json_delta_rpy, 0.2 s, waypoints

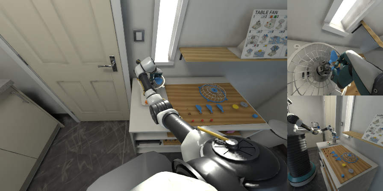R 621 -407 171, 0 -3 -100, 43 -90 2, 0, tips 18 36 106, 18 58 107, 7 45 64, -10 43 56, -22 42 51. Base. Head -26 47. Camera 72 -39 705, 60 -30 -74, -44 -90 1

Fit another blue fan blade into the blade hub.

{"arm": {"position": {"x": 0.2, "y": 1.2, "z": -8.2}, "rotation": {"roll": 0.0, "pitch": 0.0, "yaw": 1.7}, "thumb": {"thumb_x": 1.2, "thumb_y": 7.9, "thumb_z": -4.0}, "index": {"index_x": 1.0, "index_y": -6.1, "index_z": -3.1}, "middle": {"middle_x": 0.0, "middle_y": 0.0, "middle_z": -0.1}, "ring": {"ring_x": 0.4, "ring_y": -0.1, "ring_z": 0.5}, "little": {"little_x": 0.3, "little_y": 0.0, "little_z": -0.1}}, "base": {"forward": 0.5, "left": 0.2, "turn_left": 0.0}}
